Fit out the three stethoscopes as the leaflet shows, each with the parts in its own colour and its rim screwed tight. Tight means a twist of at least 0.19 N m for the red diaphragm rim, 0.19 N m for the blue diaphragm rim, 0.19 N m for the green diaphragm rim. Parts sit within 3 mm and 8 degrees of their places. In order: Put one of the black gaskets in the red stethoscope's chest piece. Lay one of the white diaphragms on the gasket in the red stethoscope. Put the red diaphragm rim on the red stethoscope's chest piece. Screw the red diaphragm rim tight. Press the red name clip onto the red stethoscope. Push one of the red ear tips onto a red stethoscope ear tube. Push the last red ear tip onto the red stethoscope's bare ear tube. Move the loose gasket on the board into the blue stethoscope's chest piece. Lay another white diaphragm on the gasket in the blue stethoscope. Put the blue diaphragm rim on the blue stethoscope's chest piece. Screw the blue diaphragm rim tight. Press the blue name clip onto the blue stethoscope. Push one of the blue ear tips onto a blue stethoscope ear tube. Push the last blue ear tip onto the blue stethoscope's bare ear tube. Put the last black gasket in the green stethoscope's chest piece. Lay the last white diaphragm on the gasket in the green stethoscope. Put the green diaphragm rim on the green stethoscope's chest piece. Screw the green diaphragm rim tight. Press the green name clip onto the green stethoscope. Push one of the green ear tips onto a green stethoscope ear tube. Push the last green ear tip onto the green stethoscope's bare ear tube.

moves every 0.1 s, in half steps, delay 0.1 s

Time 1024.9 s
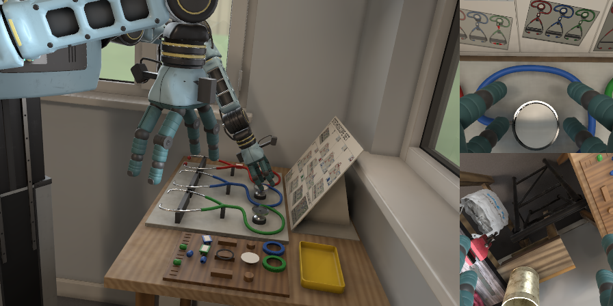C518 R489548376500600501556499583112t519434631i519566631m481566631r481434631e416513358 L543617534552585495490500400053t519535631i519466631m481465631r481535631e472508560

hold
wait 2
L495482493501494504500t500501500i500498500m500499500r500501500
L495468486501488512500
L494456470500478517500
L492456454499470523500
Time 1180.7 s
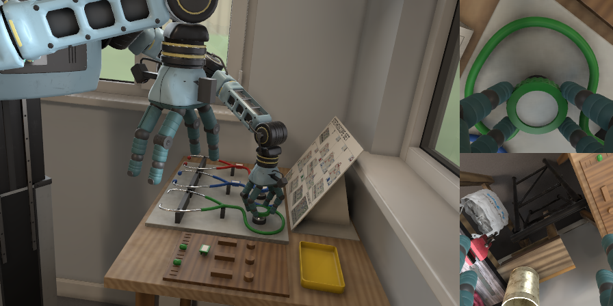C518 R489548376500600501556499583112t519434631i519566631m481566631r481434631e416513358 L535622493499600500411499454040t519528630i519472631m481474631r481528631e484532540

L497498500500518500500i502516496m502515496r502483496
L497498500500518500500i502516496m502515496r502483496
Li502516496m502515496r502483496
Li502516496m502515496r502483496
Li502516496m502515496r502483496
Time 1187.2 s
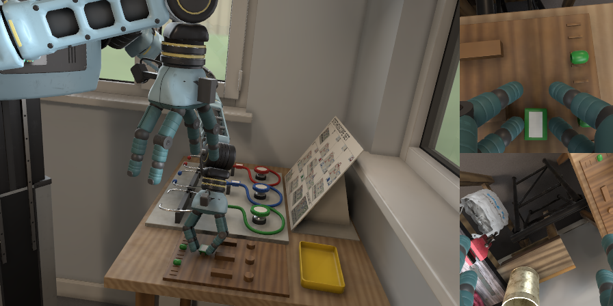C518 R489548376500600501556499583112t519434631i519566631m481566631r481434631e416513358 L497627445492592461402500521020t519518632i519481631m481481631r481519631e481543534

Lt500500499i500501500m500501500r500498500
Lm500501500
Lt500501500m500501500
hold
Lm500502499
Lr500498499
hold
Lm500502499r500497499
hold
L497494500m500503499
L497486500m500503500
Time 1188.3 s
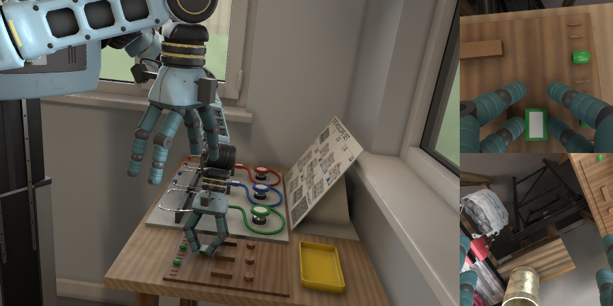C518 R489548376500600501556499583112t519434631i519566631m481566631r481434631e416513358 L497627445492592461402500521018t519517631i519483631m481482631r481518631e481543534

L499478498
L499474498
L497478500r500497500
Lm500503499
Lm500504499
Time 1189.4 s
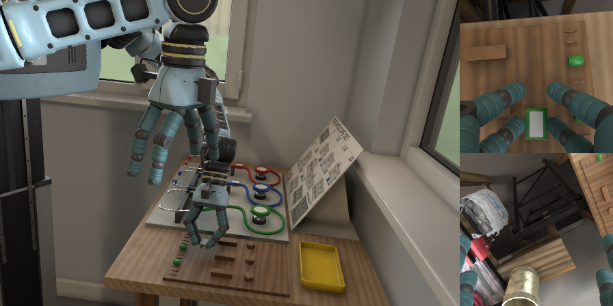C518 R489548376500600501556499583112t519434631i519566631m481566631r481434631e416513358 L497622445492591460402500519018t519517631i519483631m481483631r481518632e482541536

L503434542500460500500
L506444547500454500500r500495498
L512462548500452500500
L516482550500450500500
L519492548500450500500
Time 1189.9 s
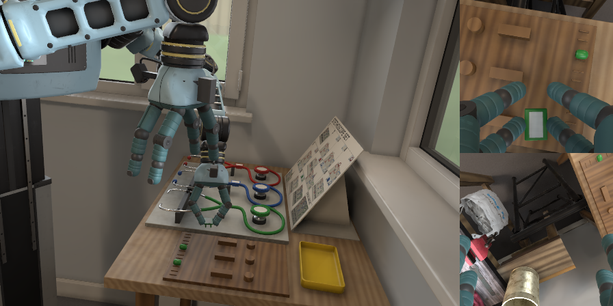C518 R488548377500600501556499583112t519434631i519566631m481566631r481434631e416513358 L500612454504592460400500491018t519517631i519483631m481482631r481517631e480533545

L519496548500448500500
L518496551500448500500
L518496551500448500500m500505499
L518498551500450500500
L518500551500450500500
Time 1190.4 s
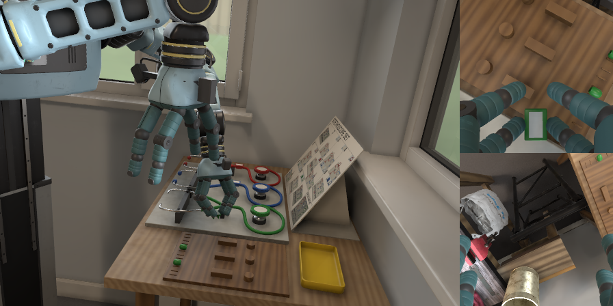C518 R489548376500600501556499583112t519434631i519566631m481566631r481434631e416513358 L505612463517592463410500457018t519517631i519483631m481482631r481517631e477528551

L520498549500450500500
L519498548500448500500
L519496548502448499500
L519496548502448499500
L520496549502450499500
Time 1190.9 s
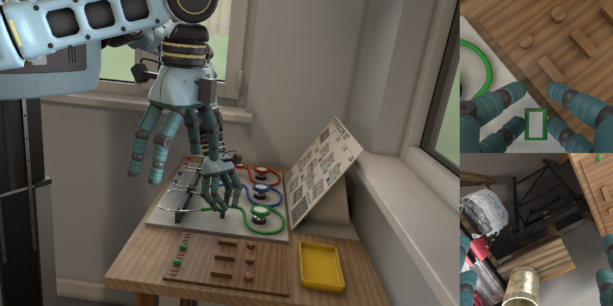C518 R489548376500600501556499583112t519434631i519566631m481566631r481434631e416513358 L510611473528592471430499429018t519517631i519483631m481482631r481517631e475523555

L520498549500450500500m500506498
L520498549500450500500
L520496549502448499500
L521496547502448499500m500506499
L519502548502448499500
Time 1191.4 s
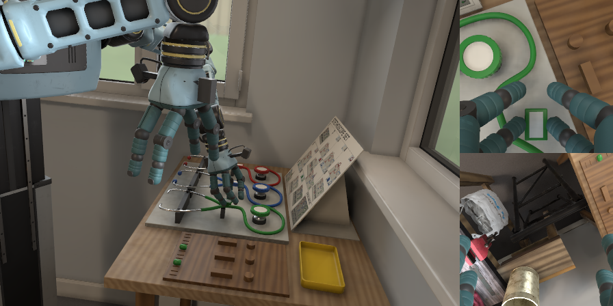C518 R489548376500600501556499583112t519434631i519566631m481566631r481434631e416513358 L515611483536592483458500409018t519517631i519483631m481483631r481517631e474520556

L516512550502450499500
L512518548502458499500
L508518539499466498500
L503514525
hold
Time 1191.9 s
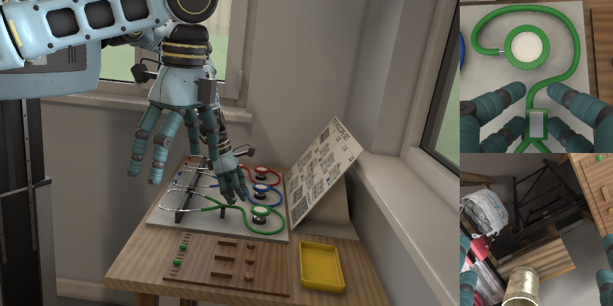C518 R489548376500600501556499583112t519434631i519566631m481566631r481434631e416513358 L518614493540592494486499401018t519517631i519483631m481483632r481517631e474520557

L497502507502496499500r500495498
Lm500505498
hold
hold
L497504500
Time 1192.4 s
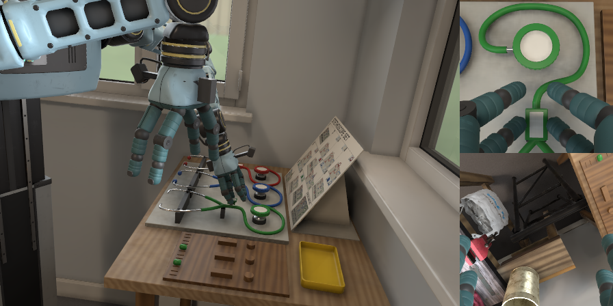C518 R489548376500600501556499583112t519434631i519566631m481566631r481434631e416513358 L518614494540591496489500401018t519517631i519483631m481483631r481518631e474520557

L497508500m500505498r500494499
L498512501
L497514500
L497514500
L497512500
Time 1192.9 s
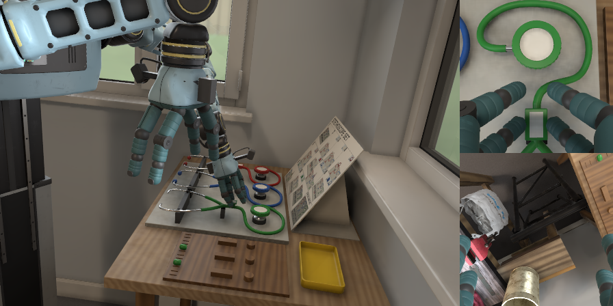C518 R489548376500600501556499583112t519434631i519566631m481566631r481434631e416513358 L518617494540591496489500401018t519517631i519483631m481483631r481517631e474521557

L497508500r500494498
L497506500
hold
hold
hold
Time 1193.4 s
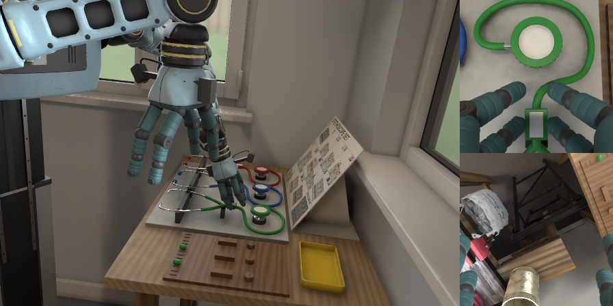C518 R489548376500600501556499583112t519434631i519566631m481566631r481434631e416513358 L518618494540591496489500401018t519517631i519483631m481483631r481517631e474523556

hold
Lt500505500i500495500m500500498r500499498
Lr500500498
Lm500499499r500501498
Lm500499499r500501499
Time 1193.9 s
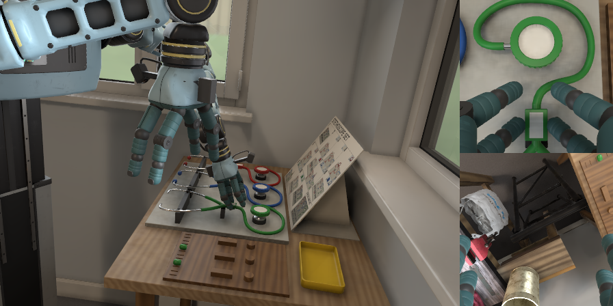C518 R489548376500600501556499583112t519434631i519566631m481566631r481434631e416513358 L518618494540591496489500401025t519521631i519480631m481482630r481518630e474523556

Lm500498500r500501500
L496492501500498500500m500497501r500502501
L496484501r500503501
L497478500
L499476498r500502501
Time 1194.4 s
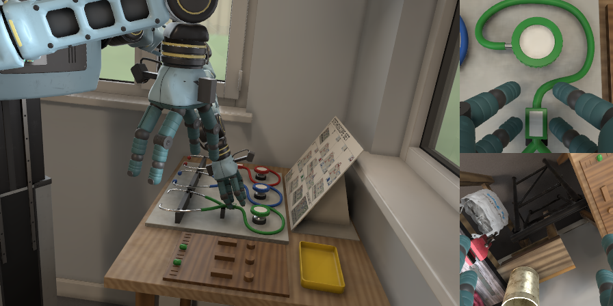C518 R489548376500600501556499583112t519434631i519566631m481566631r481434631e416513358 L518617494540591496490500401027t519522631i519478631m481479630r481521630e474523556

L500482500
L499488498
hold
hold
hold
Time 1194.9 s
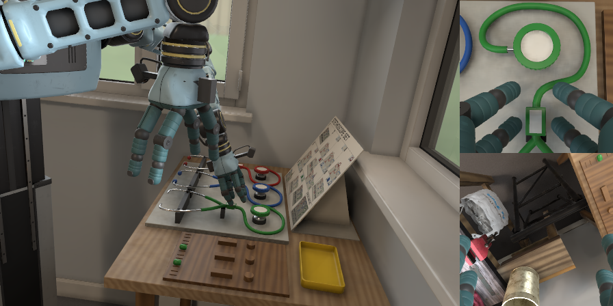C518 R489548376500600501556499583112t519434631i519566631m481566631r481434631e416513358 L518615494540591496490500401027t519522631i519478631m481479631r481522631e474521557

Lt500496500i500505500m500504500r500495500
hold
Lt500496500i500505500r500495500
L497500500t500495500i500505500m500504500r500495500
Li500505500m500504500r500495500
Lt500496500i500505500r500495500
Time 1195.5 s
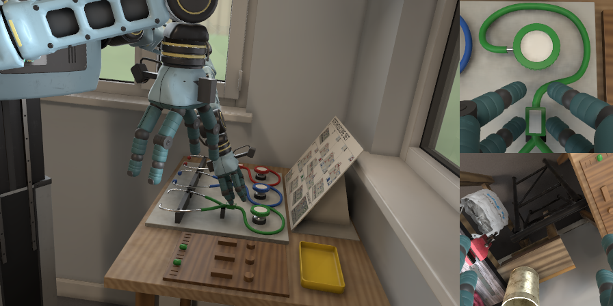C518 R489548376500600501556499583112t519434631i519566631m481566631r481434631e416513358 L518615494540591496490500401016t519516631i519484631m481483631r481516631e474521557

Lt500495500i500505500m500504500r500495500
Li500504500m500504500r500495500
Lt500496500
Lt500499500i500501500r500499500
Lt500497499i500506498m500504499r500494498
L498502501t500499500i500501500m500502500r500499500
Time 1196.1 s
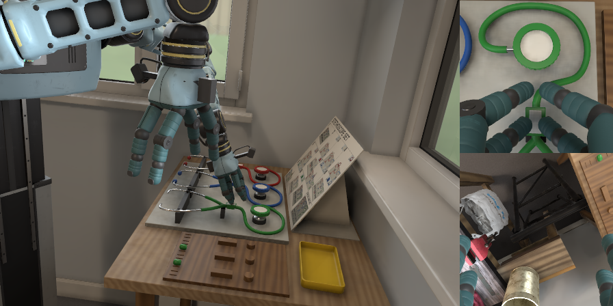C518 R489548376500600501556499583112t519434631i519566631m481566631r481434631e416513358 L518615494540591496490500401004t519510631i519490631m481489631r481510631e474521557

L498506501t500498499i500504498m500503499r500496498
L498508501t500501501i500498501m500500501r500502501
L498508501m500500501
L498508501
hold
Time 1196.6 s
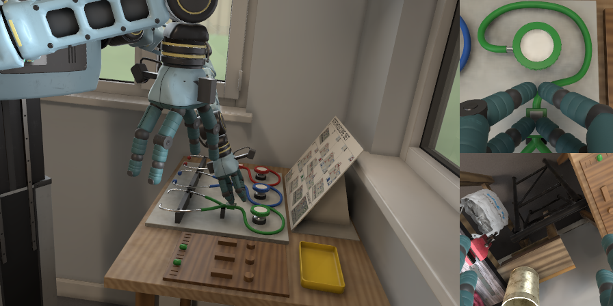C518 R488548376500600501556499583112t519434631i519566631m481566631r481434631e416513358 L519616494540591496490500401001t519509631i519492631m481491630r481507630e474521557

L497510500r500503501
Lm500499501
Lr500504501
hold
Lr500504502
Lm500498502r500504502
Lr500505502
L497504500
L497500500r500505503
L497496500m500497502r500506503
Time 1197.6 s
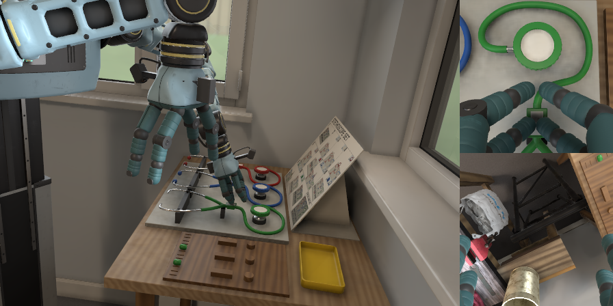C518 R488548376500600501556499583112t519434631i519566631m481566631r481434631e416513358 L519616494540591496490500401003t519510631i519491631m481492630r481508630e474522556

L497494500
hold
hold
L497496500m500500499r500502500
Lm500501499r500498499
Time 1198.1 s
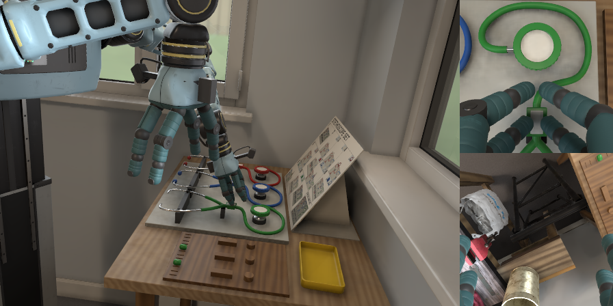C518 R489548376500600501556499583112t519434631i519566631m481566631r481434631e416513358 L519615494540592496490500401003t519510631i519491631m481489632r481513633e474521557

Lr500496498
hold
Lt500504500i500495500m500496500r500502499
Lt500513500i500486500m500487500r500512500
L497500500i500487500
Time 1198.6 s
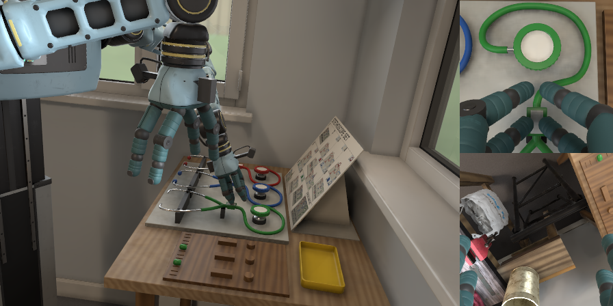C518 R489548376500600501556499583112t519434631i519566631m481566631r481434631e416513358 L519615494540591496490500401006t519512631i519489631m481489631r481511631e474521557

hold
hold
hold
hold
L497506500
L497512500
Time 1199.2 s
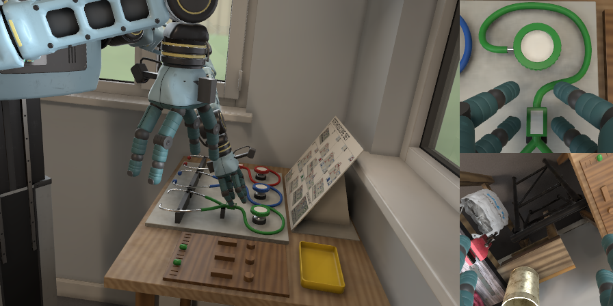C518 R489548376500600501556499583112t519434631i519566631m481566631r481434631e416513358 L519615494540591496490500401029t519523631i519477631m481477631r481522632e474521557

L497518500
L498518501
hold
L497506500
hold
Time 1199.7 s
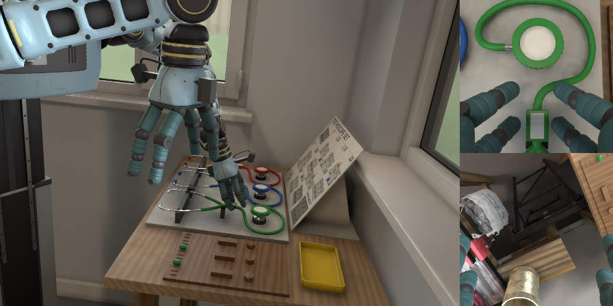C518 R489548376500600501556499583112t519434631i519566631m481566631r481434631e416513358 L519618494540591496490500401029t519523631i519477631m481477631r481522632e474523556

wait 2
Lt500498499i500502499m500502499r500497499
Lt500495498i500506498m500506498r500493498
Lt500499500i500501500m500502500r500498500
Lt500497500i500504499m500505499r500496499
Lt500499500r500497499
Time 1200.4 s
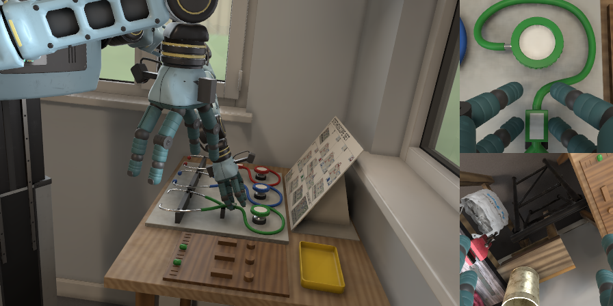C518 R489548376500600501556499583112t519434631i519566631m481566631r481434631e416513358 L519619494540591496490500401022t519519631i519481630m481481630r481519631e474523556

Lt500497499i500504499m500504499r500496499
Lr500496499
Lr500496499
Lt500499500
Li500501500
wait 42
L497496500
L497492500
L497488500
L498486501
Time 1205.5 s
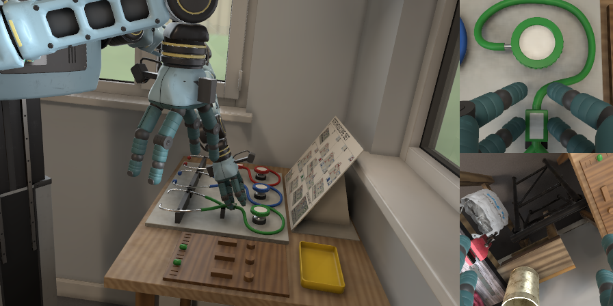C518 R489548376500600501556499583112t519434631i519566631m481566631r481434631e416513358 L519618494540591496490500401016t519517630i519485630m481482630r481518631e474523556

L497488500
Lt500499500i500501500m500503499r500496499
Lm500502500
L498496501m500502500r500497500
Lt500499500i500501500
Li500501500
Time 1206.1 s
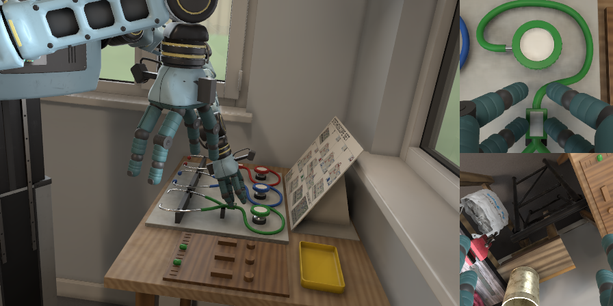C518 R489548376500600501556499583112t519434631i519566631m481566631r481434631e416513358 L519617494540591496490500401014t519516630i519485629m481485630r481515630e474522556

L496496498t500502501i500497501m500497501r500503501
L493480490500500507500r500504501
L485464479500500514500r500505501
L464462459502500528500r500502501
L442470438503500539500i500499501e519524475
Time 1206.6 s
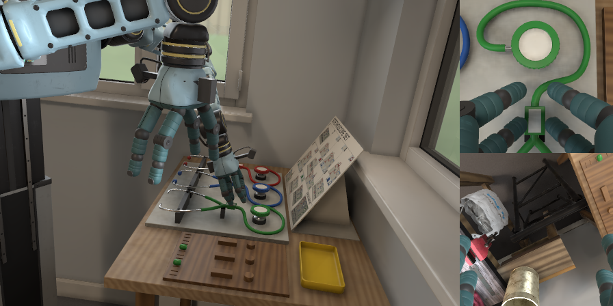C518 R489548377500600501556499583112t519434631i519566631m481566631r481434631e416513358 L518615493538593496490500401018t519517631i519483630m481484630r481517631e474521556

L424480424503500547500
L417486416504500551500
L416490415505500553500
L416494415503502554500
L422502413503502554500
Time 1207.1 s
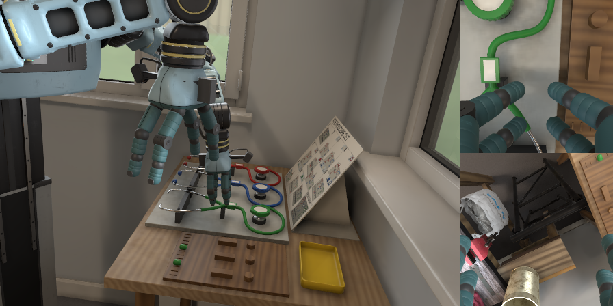C518 R489548376500600501556499583112t519434631i519566631m481566631r481434631e416513358 L504611480510600499491500400019t519518631i519482631m481483631r481518632e478528550

L431510412503500554500
L437518410503500554500
L440524408505500553500
L445536411503502549500
L450546418504500544500
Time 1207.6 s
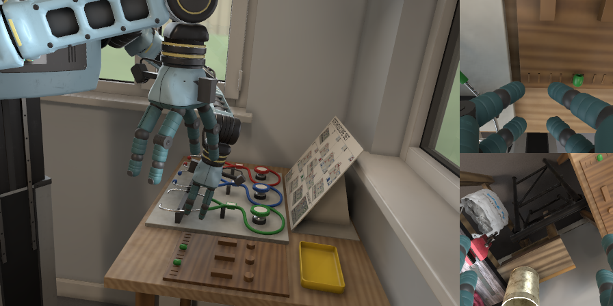C518 R489548376500600501556499583112t519434631i519566631m481566631r481434631e416513358 L490613463474596502491499400019t519518631i519482631m481483631r481518632e481543534

L460556435501500533500
L471556455
L482542474500500510500
hold
hold
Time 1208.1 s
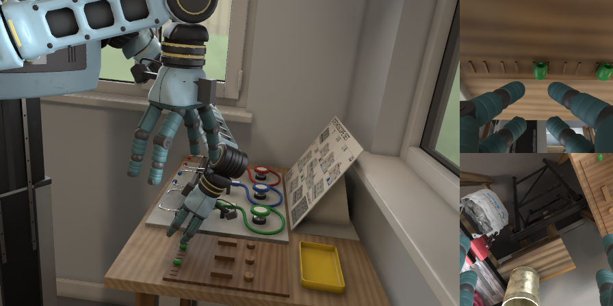C518 R489548376500600501556499583112t519434631i519566631m481566631r481434631e416513358 L482623451453588504491499400019t519518631i519482631m481483631r481518632e481552518

hold
hold
hold
L498506501
L500514503
L500518503
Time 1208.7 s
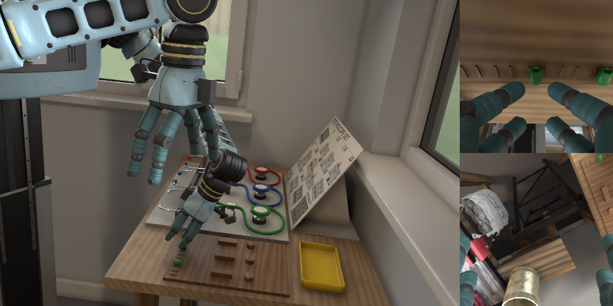C518 R488548376500600501556499583112t519434631i519566631m481566631r481434631e416513358 L481625451453588504491499400019t519518631i519482631m481483631r481518632e480552517

L500518503
L498514501
L498510501
hold
hold
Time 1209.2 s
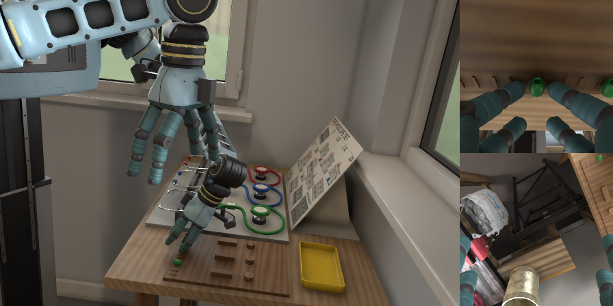C518 R488548376500600501556499583112t519434631i519566631m481566631r481434631e416513358 L481628451453588504491499400019t519518631i519482631m481483631r481518632e480553516

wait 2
Lt500499500i500502500m500501500r500496499
L500502500t500498499i500503499m500502499r500495498
hold
Lm500502500
L499500498r500499500
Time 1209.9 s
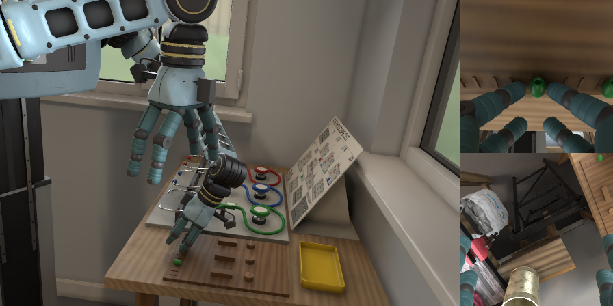C518 R488548376500600501556499583112t519434631i519566631m481566631r481434631e416513358 L482628451453588504491499400017t519516630i519483631m481484630r481514630e480553516

Li500502500
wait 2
Li500502500
L497498500
L497496500
L498494501
L498492501
L498492501r500499500
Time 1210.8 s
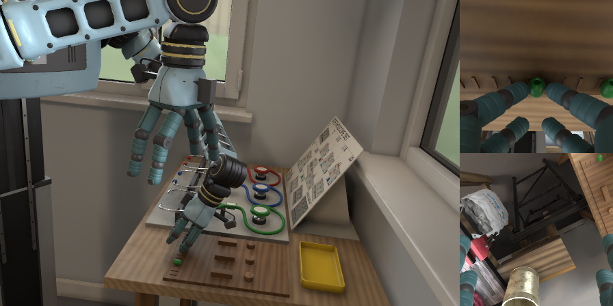C518 R489548376500600501556499583112t519434631i519566631m481566631r481434631e416513358 L482628451453588504491499400014t519516630i519486630m481486630r481513630e480553516

L497490500t500502501r500501500
L497486500t500500501i500502500m500502500r500499500
hold
Lt500499500
Li500500501r500500501
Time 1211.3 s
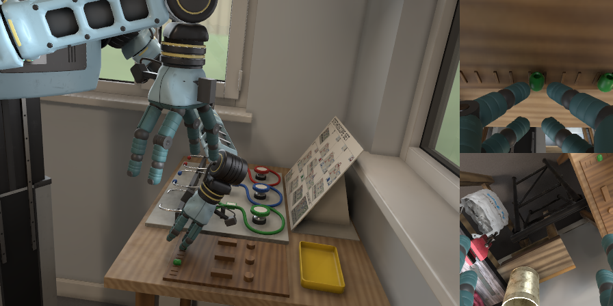C518 R488548376500600501556499583112t519434631i519566631m481566631r481434631e416513358 L482626451453588503491499400013t519516631i519487630m481487630r481513630e480552517

Lt500498500i500501500m500502500r500499500
Lt500499500m500501500
Lt500498499i500502499m500502499r500498499
Lt500499501i500499501m500498501r500501501
L498500501t500500501i500498501r500503501
L498502501t500502501i500496501m500496501r500504501
L498506501t500503500i500496500m500496500r500504500
L498510501r500503500
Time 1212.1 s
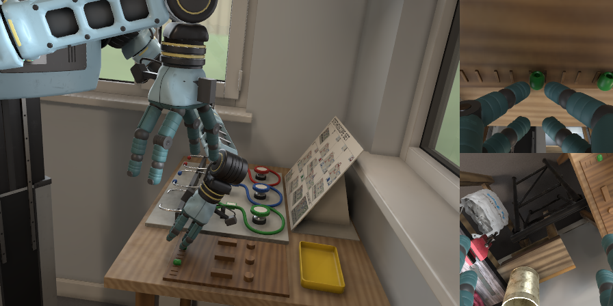C518 R488548376500600501556499583112t519434631i519566631m481566631r481434631e416513358 L482626451453588503491499400013t519515631i519486631m481486631r481514631e480552517

L498512501
L498510501
hold
hold
hold
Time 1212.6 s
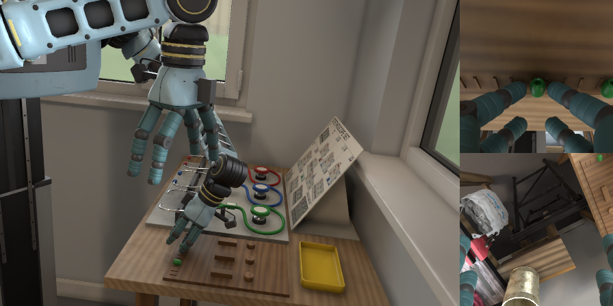C518 R488548376500600501556499583112t519434631i519566631m481566631r481434631e416513358 L482628451453588503491499400017t519517631i519484631m481484631r481516631e480553516

hold
hold
L498500501
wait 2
Lt500498499i500502499m500502499r500498499
Lt500496499i500505499m500505499r500495499
hold
Lm500503499r500496499
Lt500498499i500503499m500502499r500497499
L498500501t500497499
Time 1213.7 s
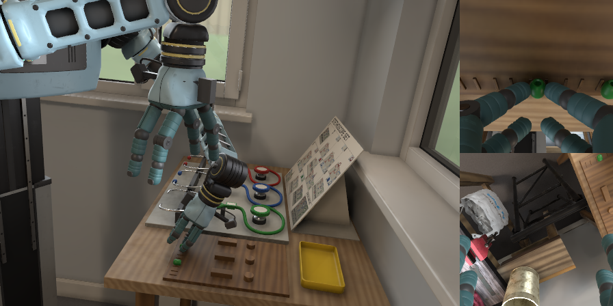C518 R489548376500600501556499583112t519434631i519566631m481566631r481434631e416513358 L482628451453588503491499400011t518514630i519487630m481488630r481512630e480553516

Lm500501500
Lt500498500
hold
hold
L496496501
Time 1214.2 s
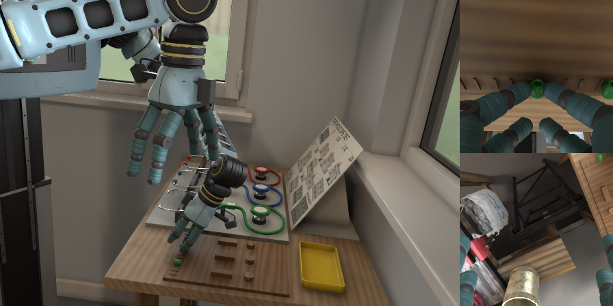C518 R488548376500600501556499583112t519434631i519566631m481566631r481434631e416513358 L482628451453588503491499400010t518514631i519488630m481489629r481510629e480553516

L497494500
L497490500t500497499i500503499m500501500r500499500
L499486498
L497482500
L497482500
